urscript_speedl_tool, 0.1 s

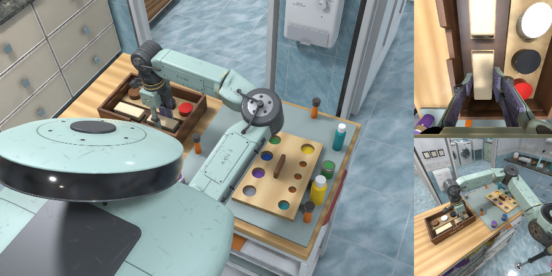R -213 947 910, 0 100 0, 47 0 88, 38. Base. Camera 997, -6 75 66, 100 8 0

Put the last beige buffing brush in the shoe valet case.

speedl(in_tool([0.000, 0.000, 0.000, 0.00, 0.00, 0.00]), a=5)
rq_move(152)
set_base([0.000, 0.000, 0.00])
